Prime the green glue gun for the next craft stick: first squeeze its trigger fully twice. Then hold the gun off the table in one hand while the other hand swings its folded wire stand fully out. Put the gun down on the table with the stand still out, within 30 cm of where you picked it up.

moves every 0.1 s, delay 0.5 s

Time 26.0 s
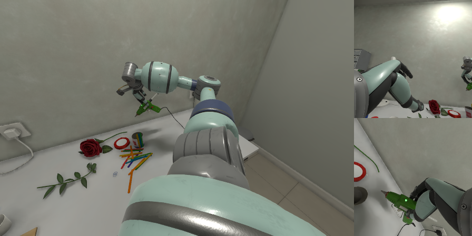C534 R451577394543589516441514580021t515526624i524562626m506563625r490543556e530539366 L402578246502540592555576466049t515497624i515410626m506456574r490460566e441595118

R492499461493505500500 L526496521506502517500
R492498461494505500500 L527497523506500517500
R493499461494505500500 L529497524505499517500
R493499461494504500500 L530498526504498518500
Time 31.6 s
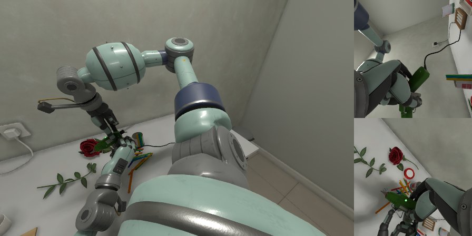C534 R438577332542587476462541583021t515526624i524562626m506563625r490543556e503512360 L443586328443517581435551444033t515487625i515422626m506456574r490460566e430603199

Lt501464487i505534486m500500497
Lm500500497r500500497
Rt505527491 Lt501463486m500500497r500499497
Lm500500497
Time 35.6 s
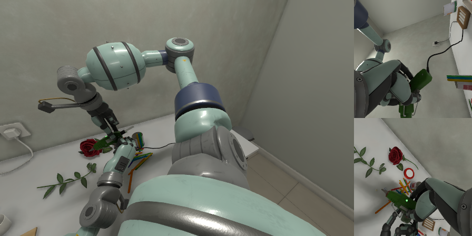C534 R438577332542587476462541583021t516526624i524562626m506563625r490543556e503512360 L444585328443518580437552443020t517478624i516430625m506457566r490459558e430602201

L500500498500501501500i500499500
L499501498t499499500
L499501498t500494499i501503499
Lt500494499
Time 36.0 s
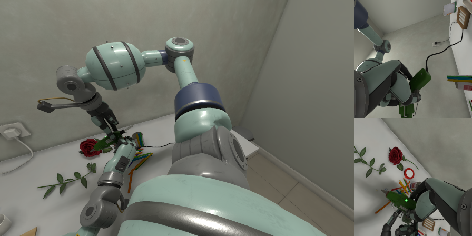C534 R438577332542587476462541583021t516526624i524562626m506563625r490543556e503512360 L444585329443518580436552443020t517478624i516430625m506457564r490459557e430601201

L500500499t500497499i501502499m500500501
L501500498t499500500i500497500m500500505r500501504
L503497494501501500500t499503500i500493500m500500506r500501505
L505494489501503500500t499505500i500491500m500500506r500501506
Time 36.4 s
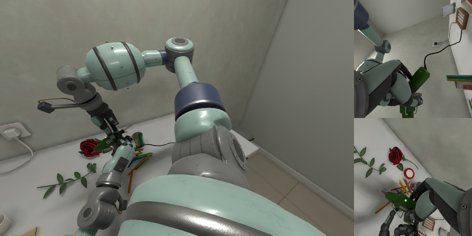C534 R438577332542587477462541583021t516526624i524562626m506562625r490543556e503512360 L443586328443517581435551444032t517487625i515423625m506457565r490459558e429601200

L508490482501504499500t499505500m500500504r500500504
L509487478502506498500t499502500i499499500
L507482481502509497500m500500502
L503478488503512497500r500500501
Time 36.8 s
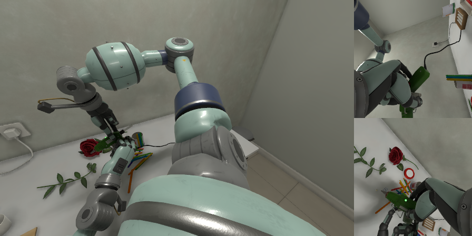C534 R438577332543587476462541583021t516526624i524562626m506562625r490543556e503512360 L443585326444517581435552445037t516489624i516417625m506457570r490460562e429602198

L498475497504515496500
L495477503503515495500
L494487508502510497500
L495497511
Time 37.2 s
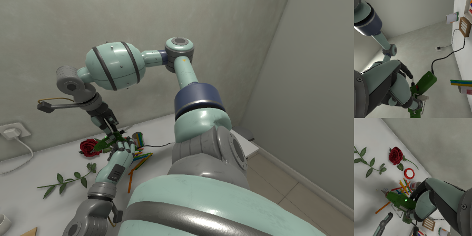C534 R438577331542587476462541583021t516526624i524562626m506562625r490543556e503512360 L446580319452517586432555452042t515492624i515414625m506457574r490460565e424600192

L497503510501501500500
L499503507
L502504503
L503504500
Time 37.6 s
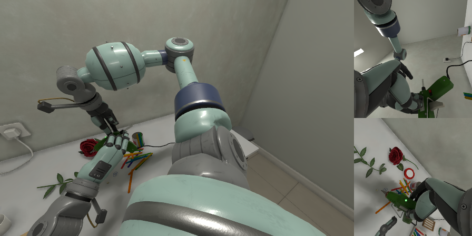C534 R438577332542587476462541583021t516526624i524562626m506562625r490543556e503512360 L445572320471515594427561468041t515492624i515414625m506457574r490460566e420594191

L505508498
Rt502527490m500490496 L506512497t501500500
L505514496
L501515495
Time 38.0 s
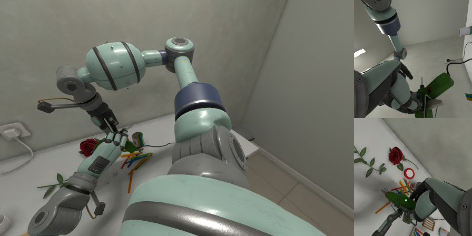C534 R438577332542587476462541583021t516526624i524562626m506562625r490543556e503512360 L444574324472514595427561469041t514492624i515414625m506457574r490460566e422596194

L497514493
L494511491
L493508492
L492505493
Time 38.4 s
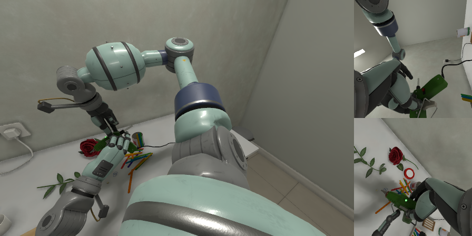C534 R438577332542587476462541583021t515526624i524562626m506563625r490543556e503512360 L446578323471514595427561469041t515492624i515414625m506457574r490460566e425601192

L492503494
L493501495
L495500496
L498500497
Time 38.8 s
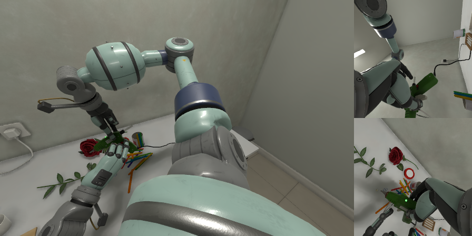C534 R438577332542587476462541583021t515526624i524562626m507563625r490543556e503512360 L443584319472514595427561469041t515492624i515414625m506457574r490460566e428605188

L500499499
Lt499500500
hold
hold
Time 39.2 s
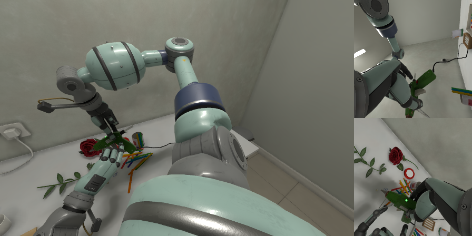C534 R438577332542587476462541583021t515526624i524562626m507563625r490543556e503512360 L439585317472514595427561469041t516492624i515414625m506457574r490460566e427605185

L504497496
L507494492
L510490485
R502499501 L513487477
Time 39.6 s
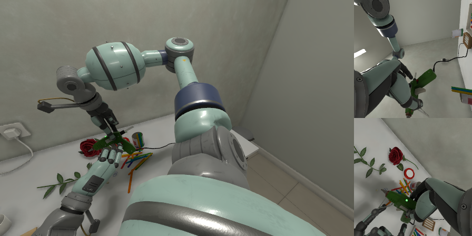C534 R438577332542587476462541583021t515526624i524562626m507563625r490543556e503512360 L439585317472514595427561469041t515492624i515414625m506457574r490460566e427605185

R503499507t504527491i496484494 L516484468
R506498515502499501500 L516483461
R510498529504497502500 L516484458
R513498541505496502500 L516484458
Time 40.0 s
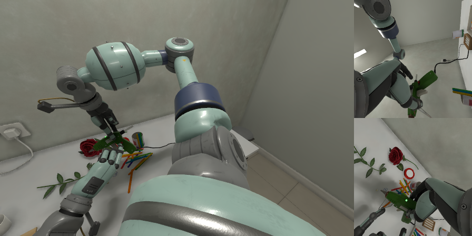C534 R438577332542587476462541583021t515526624i524562626m507563625r490543556e503512360 L442582313471514595427561469041t515492624i515414625m506457574r490460566e426604182

R515498547505496502500 L515485462
R515499550506495502500 L513487467
R515499550507495503500 L509491477
R516498550507495503500 L506494486
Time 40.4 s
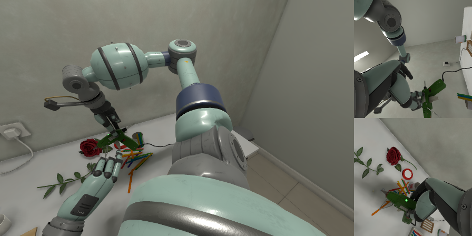C534 R440577341541589481459537583021t515526624i522562626m506563625r490543556e508515362 L449576296471515595427561469041t515492624i515414625m506457574r490460566e421600170

R516498550507495502500 L503497494
R516499551507495502500
R516499550507496502500i499484495
R516498550506495502500
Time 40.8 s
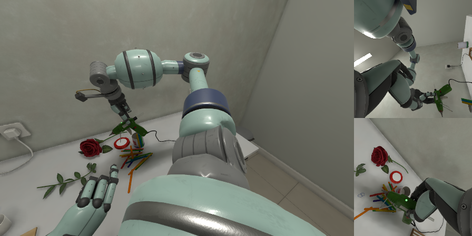C534 R444578360539591490453530583021t515526624i522562626m506563625r490543556e521526366 L453571284471515595427561469041t515492624i515414625m506457574r490460566e419597159

R516497549507495503500 L502499500
R516498549507495503500
R515502548507495502500e505504499
R515507546506495502500e504500499
